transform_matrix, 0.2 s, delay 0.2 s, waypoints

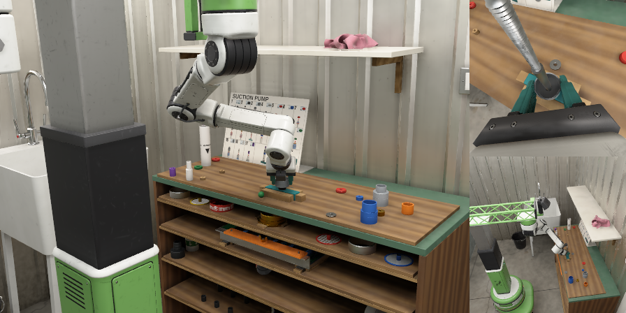R 688 114 72, 57 41 -71, 58 -82 0, 48. Base. Camera -636 -907 607, 70 66 -26, 68 -74 -3
matrix: 0.579 0.578 0.575 0.688 0.411 -0.816 0.406 0.114 0.704 0.001 -0.710 0.072; gripper: 0.048
base: 0.000 0.000 0.000

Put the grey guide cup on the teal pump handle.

matrix: 0.580 0.578 0.574 0.688 0.411 -0.816 0.406 0.114 0.704 0.001 -0.711 0.072; gripper: 0.063
base: 0.000 0.000 -0.001
